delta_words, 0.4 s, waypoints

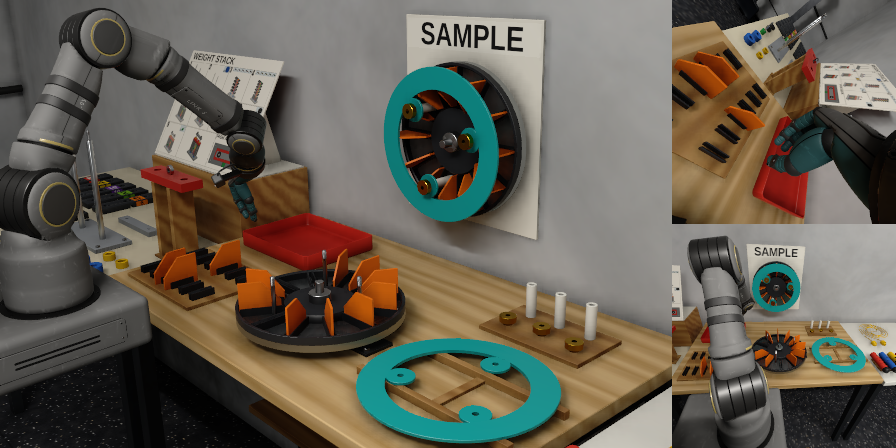R -189 486 1549, 22 97 11, -46 0 89, 16, tips 13 25 105, 18 53 105, 4 54 105. Base. Camera 1430, -1 31 95, 100 4 0

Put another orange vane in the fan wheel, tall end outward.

R left 53 down 40 away 52 ccw 11 close 1t500500500i500500500m500500500 B500500500
